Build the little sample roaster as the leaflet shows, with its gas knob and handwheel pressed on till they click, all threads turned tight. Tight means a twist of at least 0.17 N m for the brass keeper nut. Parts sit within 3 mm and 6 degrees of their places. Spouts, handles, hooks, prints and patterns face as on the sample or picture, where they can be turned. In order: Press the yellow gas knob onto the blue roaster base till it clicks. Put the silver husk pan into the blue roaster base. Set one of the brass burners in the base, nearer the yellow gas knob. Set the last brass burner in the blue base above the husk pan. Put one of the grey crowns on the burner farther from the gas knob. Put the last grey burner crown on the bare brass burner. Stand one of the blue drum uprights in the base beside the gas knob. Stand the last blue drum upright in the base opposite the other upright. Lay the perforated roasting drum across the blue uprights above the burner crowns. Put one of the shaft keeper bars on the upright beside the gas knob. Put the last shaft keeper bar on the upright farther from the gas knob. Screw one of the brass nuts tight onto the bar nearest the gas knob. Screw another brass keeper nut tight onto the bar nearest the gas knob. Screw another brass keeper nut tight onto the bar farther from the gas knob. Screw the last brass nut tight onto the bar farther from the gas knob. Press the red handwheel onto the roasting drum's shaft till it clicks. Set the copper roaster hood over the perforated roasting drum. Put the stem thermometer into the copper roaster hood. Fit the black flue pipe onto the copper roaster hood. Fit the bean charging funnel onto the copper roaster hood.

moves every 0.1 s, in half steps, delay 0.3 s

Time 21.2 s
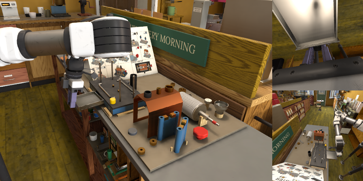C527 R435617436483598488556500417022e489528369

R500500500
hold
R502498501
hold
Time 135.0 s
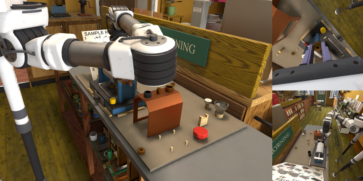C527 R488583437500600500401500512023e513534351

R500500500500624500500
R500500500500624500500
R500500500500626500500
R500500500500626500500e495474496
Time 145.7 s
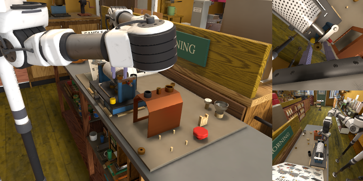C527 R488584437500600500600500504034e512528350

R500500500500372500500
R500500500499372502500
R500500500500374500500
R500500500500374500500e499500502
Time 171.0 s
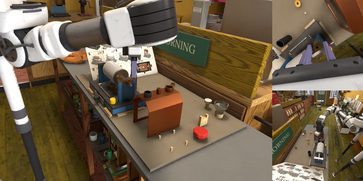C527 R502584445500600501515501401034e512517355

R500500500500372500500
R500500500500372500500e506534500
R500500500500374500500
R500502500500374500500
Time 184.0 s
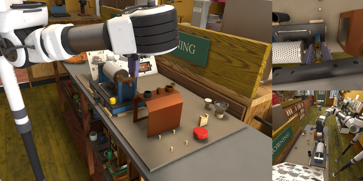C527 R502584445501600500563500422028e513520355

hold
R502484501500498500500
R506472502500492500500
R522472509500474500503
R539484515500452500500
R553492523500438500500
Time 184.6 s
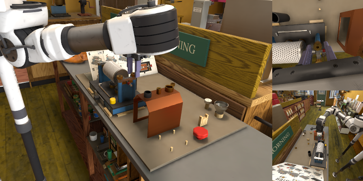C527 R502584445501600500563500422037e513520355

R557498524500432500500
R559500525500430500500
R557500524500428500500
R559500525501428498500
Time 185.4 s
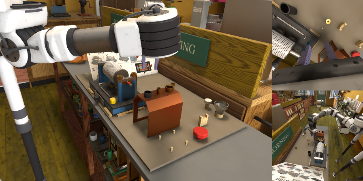C527 R519579452499600500598501482040e516524362

R542530518501428498500
R531548514501428498500
R522564511501428498500
R513584505501428498500
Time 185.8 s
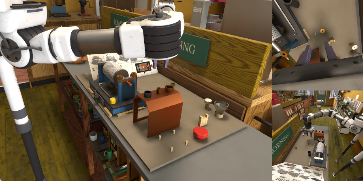C527 R531580458499600500593501537040e518527368

R506594502501430498500
R502598501498434499500e500556504
R500594500498442499500
R500574500500460500500
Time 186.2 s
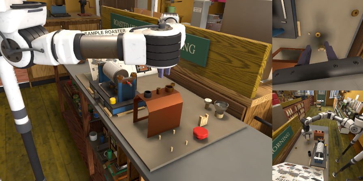C527 R536590460500600500569500573040e519534370

R500550500501480498500
R500524500
R500510500500498500500
hold
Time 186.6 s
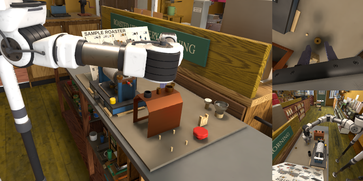C527 R536610460500600500532501595040e519544371

hold
hold
R500512500
R500526500
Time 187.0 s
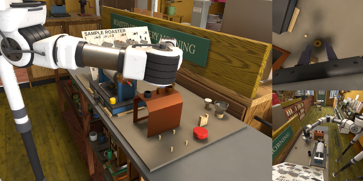C527 R536614460500600500526500597040e519546371

R498534499
R498528499
R498518499
hold
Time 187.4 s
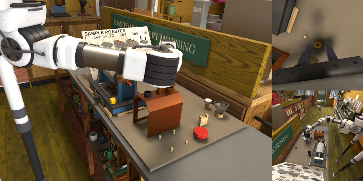C527 R536617460500600500526500596040e519547372

hold
R500500500501500498460
hold
R500500500500500500500
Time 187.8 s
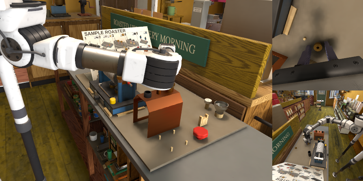C527 R536621460500600500526500596040e519549372

hold
hold
hold
hold
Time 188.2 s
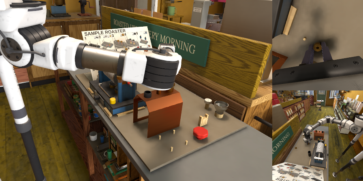C527 R536621460500600500526500596023e519549372

hold
R500482500
R500462500
R500432500500494500500
R500412500500488500500
R500394500500482500500
R497386501500478500500
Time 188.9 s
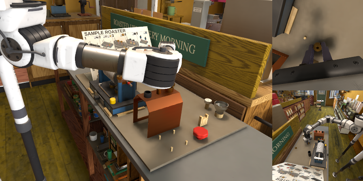C527 R536619460500600500526500596023e519547371

R490384505500474500500
R479388511500470500500e499454508
R454408525499466502500e500462522
R429430539499460502500e502468535
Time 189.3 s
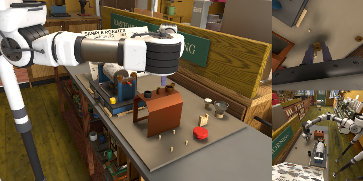C527 R536598460500600500516500599023e519536370

R410458549500460500500e502474544
R402482554500460500500e504490551
R399496555500462500500e504500562
R397500557500462500500e502500567
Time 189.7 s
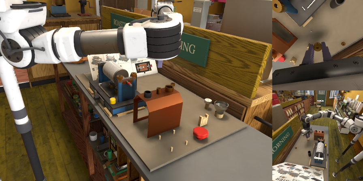C527 R528578464500600500492500600023e519528374

R397500557500462500500
R397500557500462500500
R397500557499462502500
R399502557499464502500
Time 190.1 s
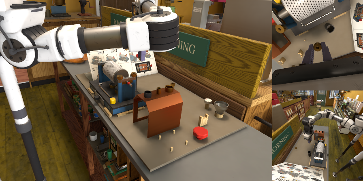C527 R508576475501600500466500594023e520526385

R404504553500466500500
R417508547502470501500
R443516532502478501500
R469522518500488500500
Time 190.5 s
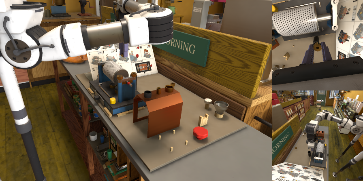C527 R487576486500600500442500582023e518526402

R489516506500496500500
R497506503
hold
hold
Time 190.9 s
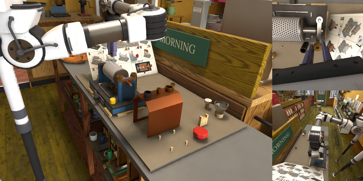C527 R475578493500600500431500572023e516526412

R501502498
R499506497
R496508499
R498510499
R498512499
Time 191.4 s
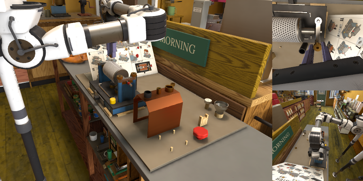C527 R474580494500600500430500571023e516527413

R500512500
R500512500
R500512500
hold
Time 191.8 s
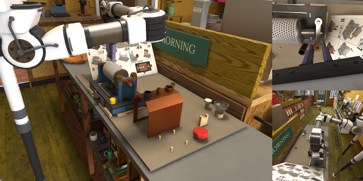C527 R474582493500600500430500571023e516528413

hold
R500506500499546502500
R500506500499592502500
R500506500499620502500
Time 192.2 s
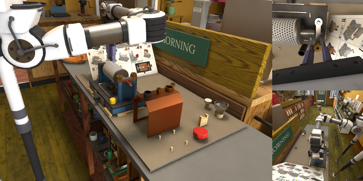C527 R474584493501600500430500571022e516529413

R500506500499622502500e501496496
R500506500499622502500
R500504500499622502500
R500504500499624502500
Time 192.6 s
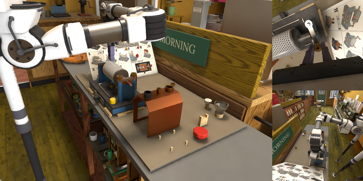C527 R474584494500600500472500596022e516527413

R501504498500624500500
R499504497500624500500
R499504497499622502500
R499504497499622502500
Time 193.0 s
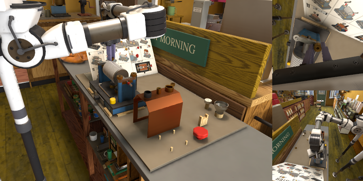C527 R474584494500600500553500585022e515525413

R499504497499622502500
R497504497499624502500e496484500
R497504497499624502500
R497504497499622502500
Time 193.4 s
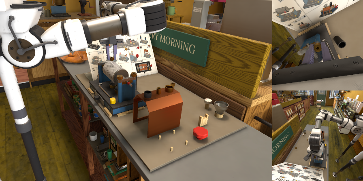C527 R474584494500600500596500528022e515520413

R497504497499622502500
R495504496499622502500
R494504498499622502500e496484500
R494504498501622503500
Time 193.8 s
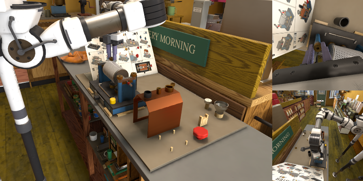C527 R475584494501600500579500438022e514516412

R494504498501622503500
R494504498501624503500
R496504500501616503512
R496504500501576503500
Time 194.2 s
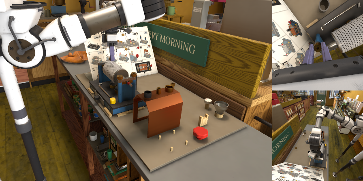C527 R475584494501600500507500400022e512512412

R495504502501532503500
hold
hold
hold
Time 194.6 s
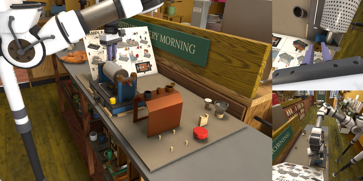C527 R475584493501600500439500421022e510506412

R501500498500492500500
R500498500500452500500
R498496499500406500500
R499496502500380500500
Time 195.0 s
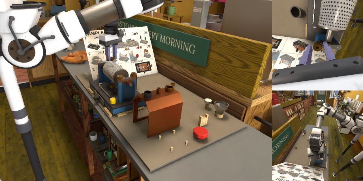C527 R474584494500600500436500423034e511506412

R500498500501374498500
R500500500501372498500
R500500500500372500500
R500500500500374500500
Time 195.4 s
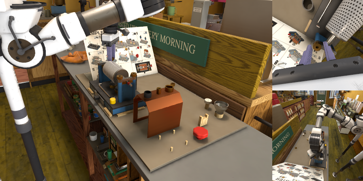C527 R474584494500600500484500401034e512510412

R500500500500374500500
R501500498501372498500
R500500500500372500500
R500500500500372500500
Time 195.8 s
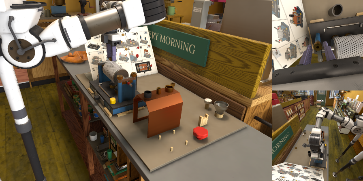C527 R474584494500600500565500424034e514515412

R500502500500372500500
R500500500500372500500
R500500500500374500500
R499500502502374501500
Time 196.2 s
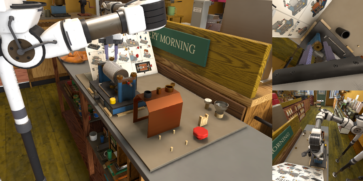C527 R474584494500600500600500502034e515520412

R500500500503372499500
R500500500501372498500
R500500500501374498500e501520503
R500500500500374500500
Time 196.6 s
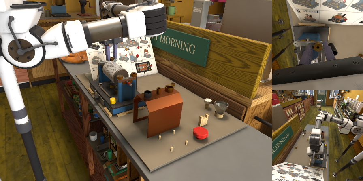C527 R474584494500600500563500578034e515524413

R500502500500372500500
R500500500500372500500
R498500499500372500500
R500500500500374500500
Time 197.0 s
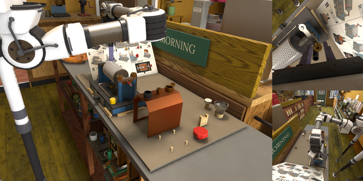C527 R474584494500600500480500598034e516528413

R500500500501374498500
R500500500501372498500
R500500500501380498486
R500500500500422500500
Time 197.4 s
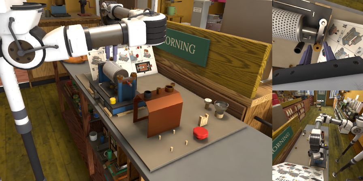C527 R474584494499600500412499547034e516531413

R500500500500466500500
hold
hold
hold
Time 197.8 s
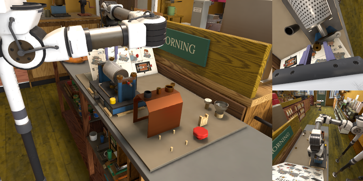C527 R474584494500600500404500473034e516532413

hold
R498500499500502500495
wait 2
R498500499500550500500
R498500499499598502500
R498500499499626502500e500496500
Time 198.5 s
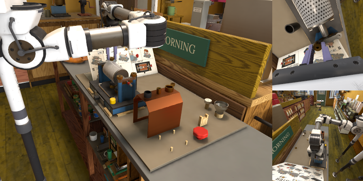C527 R474584494500600500404500470023e516532413

R498500499499626502500
R498500499499626502500
R498500499499628502500
R498500499499628502500
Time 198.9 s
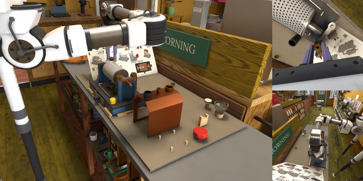C527 R474584494500600500403500523023e516531413

R498500499500628500500
R500500500500628500500
R498500499500628500500e497488501
R498500499499628502500
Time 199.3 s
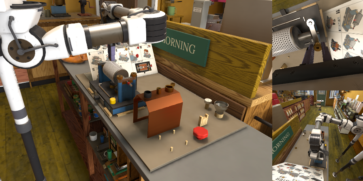C527 R474584494500600500465500594022e516529413

R498500499499628502500
R499500497499626502500
R499500497500626500500
R499500497499628502500
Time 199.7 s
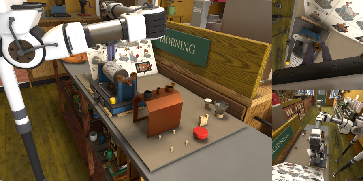C527 R474584494500600500550500586022e515526413

R499500497499628502500e499486497
R499500497499628502500
R497500497497626501500
R497500497499628502500
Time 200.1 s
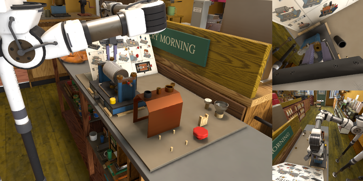C527 R474584494500600501599500516022e515521412

R496500499499628502500
R496500499499628502500
R496500499499626502500
R496500499499626504500
